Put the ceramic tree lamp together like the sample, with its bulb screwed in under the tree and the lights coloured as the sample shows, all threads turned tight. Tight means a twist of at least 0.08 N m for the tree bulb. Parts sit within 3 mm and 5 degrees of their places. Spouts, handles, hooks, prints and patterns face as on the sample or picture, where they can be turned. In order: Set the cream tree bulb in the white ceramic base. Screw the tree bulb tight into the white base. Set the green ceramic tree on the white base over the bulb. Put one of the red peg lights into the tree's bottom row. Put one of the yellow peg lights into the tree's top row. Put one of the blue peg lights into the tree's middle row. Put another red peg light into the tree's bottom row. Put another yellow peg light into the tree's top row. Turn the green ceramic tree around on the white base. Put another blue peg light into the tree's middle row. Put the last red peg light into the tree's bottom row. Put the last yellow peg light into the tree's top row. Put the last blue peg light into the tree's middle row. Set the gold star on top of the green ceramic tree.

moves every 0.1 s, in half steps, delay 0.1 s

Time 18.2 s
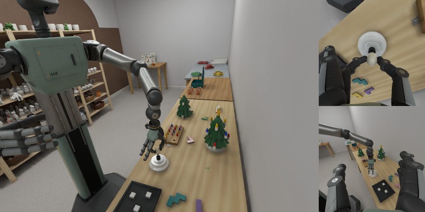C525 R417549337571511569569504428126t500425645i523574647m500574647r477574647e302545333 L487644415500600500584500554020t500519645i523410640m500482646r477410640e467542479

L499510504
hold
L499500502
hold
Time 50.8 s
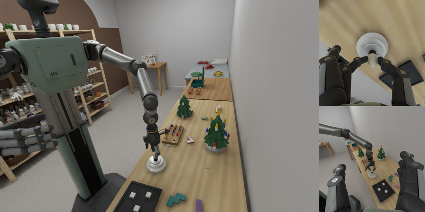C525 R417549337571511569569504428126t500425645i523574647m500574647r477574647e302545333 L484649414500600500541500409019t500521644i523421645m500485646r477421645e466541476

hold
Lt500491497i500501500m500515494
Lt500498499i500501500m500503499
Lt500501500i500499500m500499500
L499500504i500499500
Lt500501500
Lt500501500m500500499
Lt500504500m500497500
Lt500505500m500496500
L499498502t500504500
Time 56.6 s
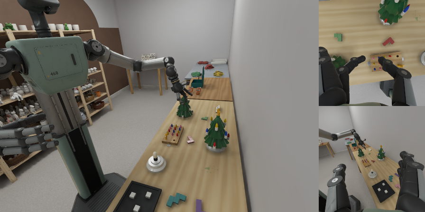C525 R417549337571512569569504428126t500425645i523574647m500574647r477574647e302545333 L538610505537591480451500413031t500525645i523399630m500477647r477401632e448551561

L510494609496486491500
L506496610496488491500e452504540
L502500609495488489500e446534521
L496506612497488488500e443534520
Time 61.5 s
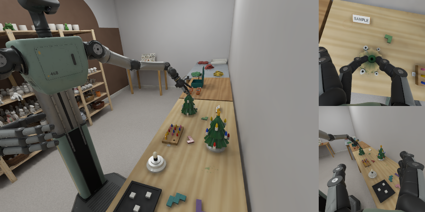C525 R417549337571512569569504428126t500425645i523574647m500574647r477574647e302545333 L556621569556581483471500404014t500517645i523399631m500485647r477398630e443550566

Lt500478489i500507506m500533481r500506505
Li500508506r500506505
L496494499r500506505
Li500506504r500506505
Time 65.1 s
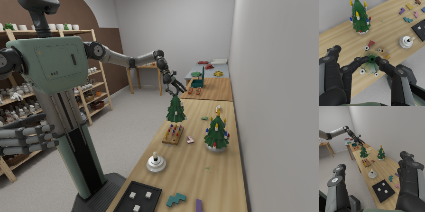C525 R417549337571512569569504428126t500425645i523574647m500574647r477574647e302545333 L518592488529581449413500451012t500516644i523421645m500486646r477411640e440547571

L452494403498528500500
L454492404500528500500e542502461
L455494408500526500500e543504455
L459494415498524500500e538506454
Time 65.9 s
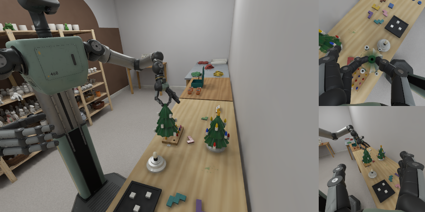C525 R417549337572512569569504428126t500425645i523574647m500574647r477574647e302545333 L501592452510581443401500483012t500516644i523421645m500486646r477411640e455548554

L482494469498510500500e514506474
L487496480500508500500
L491496490
L495496495e507494494
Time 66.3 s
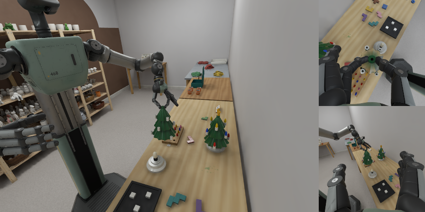C525 R417549337571512569569504428126t500425645i523574647m500574647r477574647e302545333 L498592446507581442401500489012t500516644i523421645m500486646r477411640e457549550

L496496499498500500500e504492499
Le502498500
hold
hold
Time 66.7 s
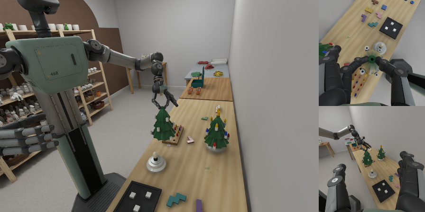C525 R417549337571512569569504428126t500425645i523574647m500574647r477574647e302546333 L498592446506581441401500489012t500516644i523421645m500486646r477411640e458548550

L499494502
hold
L499494504
hold
L497496505
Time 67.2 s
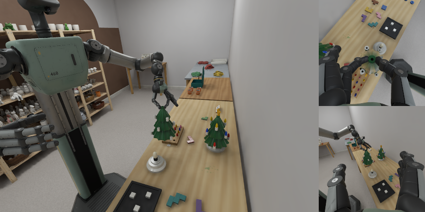C525 R417549337571512569569504428126t500425645i523574647m500574647r477574647e302545333 L498592446506581441401500489012t500516644i523421645m500486646r477411640e458548550

hold
hold
hold
L496494501
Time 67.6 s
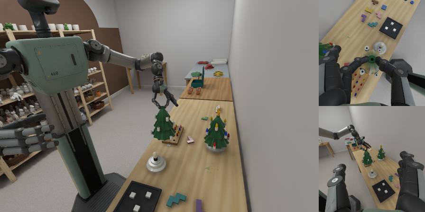C525 R417549337571512569569504428126t500425645i523574647m500574647r477574647e302545333 L498592446506581441401500489012t500516644i523421645m500486646r477411640e457548551

L493494498
L492494492
L490496486
L487496479
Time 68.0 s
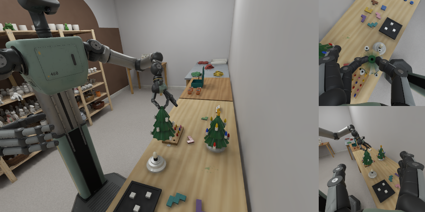C525 R417549337571512569569504428126t500425645i523574647m500574647r477574647e302545333 L497592444506581441401500489012t500516644i523421645m500486646r477411640e458549549

L483496471
L477494464500500498500
L474494459e513504470
L472494451e519496467
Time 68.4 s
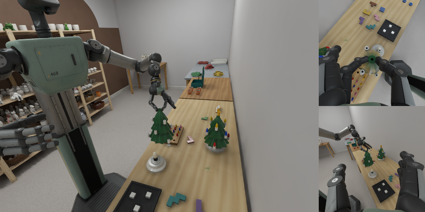C525 R417549337572512569569504428126t500425645i523574647m500574647r477574647e302545333 L493592436507581441401501489012t500516644i523421645m500486646r477411640e460551544

L471496447e519502458
L471496449500500498500
L472498453
L473498457
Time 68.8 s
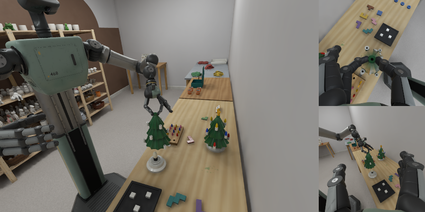C525 R417549337572511569569504428126t500425645i523574647m500574647r477574647e302545333 L487592425508581441401502489012t500516644i523421645m500486646r477411640e463553535

L477500462
L483502471
L487504479
L488508486500500498500
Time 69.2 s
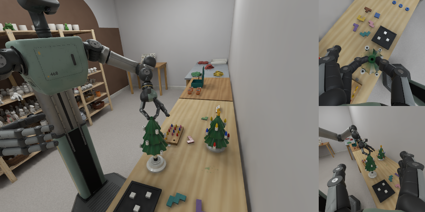C525 R417549337571511569569504428126t500425645i523574647m500574647r477574647e302545333 L483593417508581441401502489012t500516644i523421645m500486646r477411640e463555528

L492512492
L495516497
L496520501
L499522502
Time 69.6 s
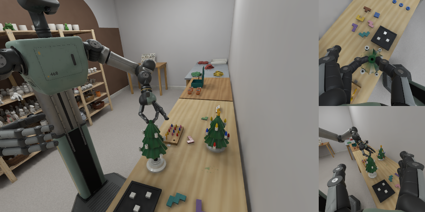C525 R417549337571511569569504428126t500425645i523574647m500574647r477574647e302545333 L482598415508581441401502489012t500516644i523421645m500486646r477411640e462557527

L499526504
L499526504
L499524504e487520497
L499522502
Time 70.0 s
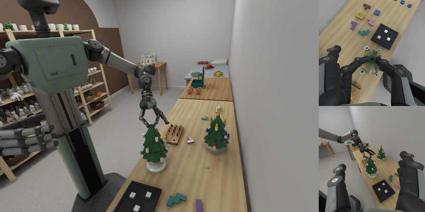C525 R417549337572511569569504428126t500425645i523574647m500574647r477574647e302545333 L482604415508581441401502489012t500516644i523421645m500486646r477411640e460561528

L499518502
L499514502
L497508503
L497504503
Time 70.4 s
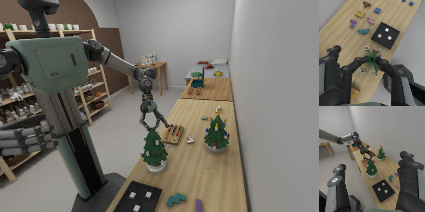C525 R417549337572511569569504428126t500425645i523574647m500574647r477574647e302545333 L482608415508581441401502489012t500516644i523421645m500486646r477411640e458563528

L497502505
L499500504
hold
hold
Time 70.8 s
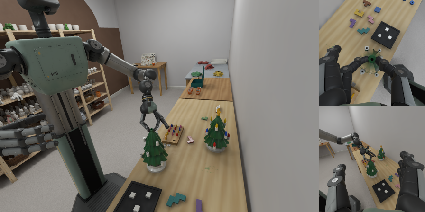C525 R417549337571511569569504428126t500425645i523574647m500574647r477574647e302546333 L482609415508581441401502489012t500516644i523421645m500486646r477411640e458563528

L499498502
L499500502
hold
hold
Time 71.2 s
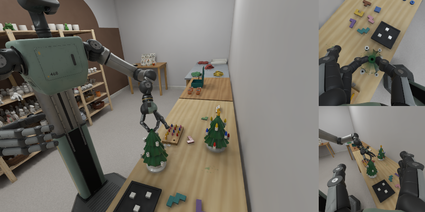C525 R417549337572511569569504428126t500425645i523574647m500574647r477574647e302546333 L482610415508581441401502489012t500516644i523421645m500486646r477411640e458563528

hold
hold
L499496502
hold
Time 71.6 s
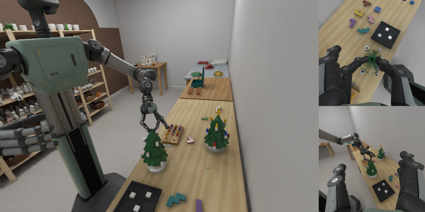C525 R417549337571511569569504428126t500425645i523574647m500574647r477574647e302546333 L482610415508581441401502489012t500516644i523421645m500486646r477411640e458563528

hold
L499498502
L500498500
L500498500
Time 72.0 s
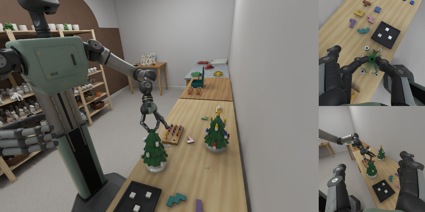C525 R417549337571511569569504428126t500425645i523574647m500574647r477574647e302546333 L482610415508581441401502489012t500516644i523421645m500486646r477411640e458564528

L500498500
hold
hold
L499496502
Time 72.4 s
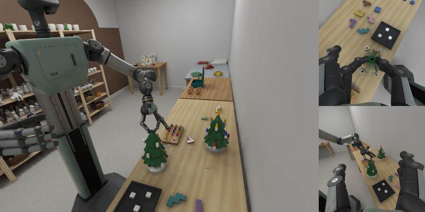C525 R417549337571511569569504428126t500425645i523574647m500574647r477574647e302546333 L482610414508581441401502489012t500516644i523421645m500486646r477411640e458564528

L500498502
L500500502
L499502504
L497504505
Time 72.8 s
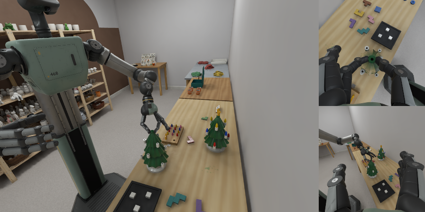C525 R417549337571511569569504428126t500425645i523574647m500574647r477574647e302546333 L483611414508581441401502489012t500516644i523421645m500486646r477411640e457564527

L499506504
L499506502
L499506502
L499506502
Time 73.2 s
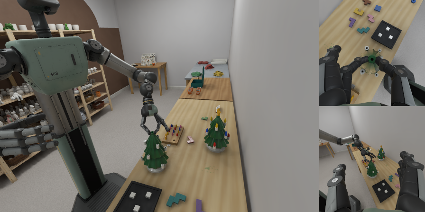C525 R417549337571511569569504428126t500425645i523574647m500574647r477574647e302546333 L483613414508581441401502489012t500516644i523421645m500486646r477411640e457565528

L499506504
L497508505
L499496502500500500500
hold
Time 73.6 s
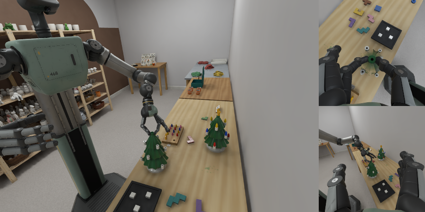C525 R417549337572511569569504428126t500425645i523574647m500574647r477574647e302545333 L482614414508580441401503489012t500516644i523421645m500486646r477411640e457565528

hold
hold
hold
hold
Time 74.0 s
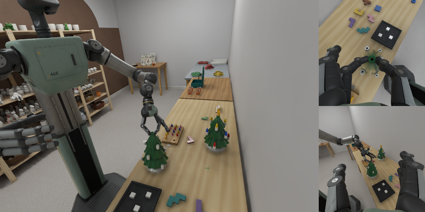C525 R417549337571511569569504428126t500425645i523574647m500574647r477574647e302546333 L483614414508580441401502489012t500516644i523421645m500486646r477411640e457565528

L499498504
L498498507
L496502507t500484493i500501500m500525488
Lt500494498m500509497
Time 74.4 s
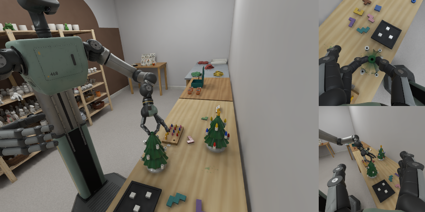C525 R417549337572511569569504428126t500425645i523574647m500574647r477574647e302545333 L482614414508580441401503489012t500516644i523422645m500486646r477411640e456565528

Lt500501500i500499500m500500501
Li500499500m500499500
hold
Lt500501500m500500499
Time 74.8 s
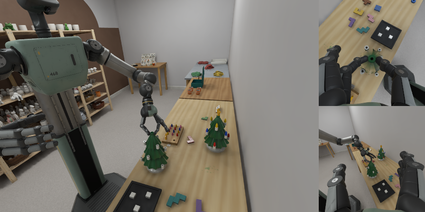C525 R417549337572511569569504428126t500425645i523574647m500574647r477574647e302545333 L482614415508580441401503489017t500518644i523421645m500483647r477411640e456565528

Lt500503500m500498499
Lt500507500i500492496m500493499r500496497
Lt500508500i500486492m500493500r500493495
Lt500505500i500484491r500490492
L499496504i500487491
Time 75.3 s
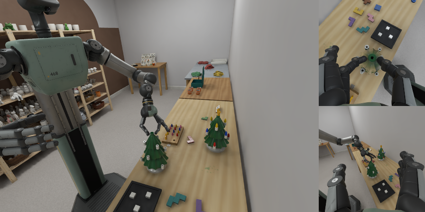C525 R417549337571511569569504428126t500425645i523574647m500574647r477574647e302546333 L482614415508580441401502489029t500524644i523412640m500478646r477407637e456565528

L498482511500500502500i500490492
L499466521i500493494r500497497
L500452535499500502500i500495496
L504452550499498504500
